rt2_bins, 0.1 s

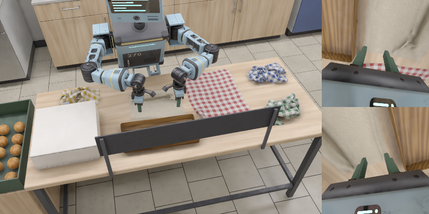R 548 -80 92, -6 -2 -100, 97 -24 -5, 47. L 560 146 94, 0 -4 -100, -100 6 0, 46. Base. Camera 1833 -159 1386, -69 11 -71, 19 98 -3

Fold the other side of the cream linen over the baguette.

0 129 127 128 131 124 140 154 130 126 127 130 128 127 154 128 128 128
